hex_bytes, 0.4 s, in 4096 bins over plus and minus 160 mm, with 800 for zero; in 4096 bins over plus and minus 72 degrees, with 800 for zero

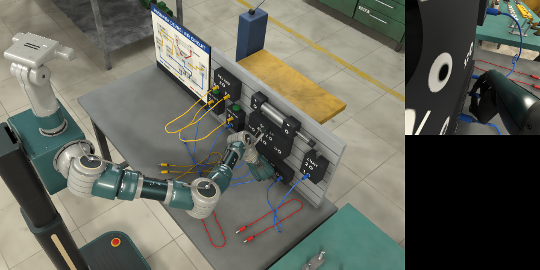R 268 1228 910, 31 87 38, 55 16 -82, 0, tips 12 37 105, 18 57 108, 7 46 63, -10 43 55, -22 42 50. Base. Camera 1277, 0 74 67, 100 0 0

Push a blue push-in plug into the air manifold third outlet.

7CE7F97D9800800800FFF8008008008008008008008008008008008008008008008057FF802
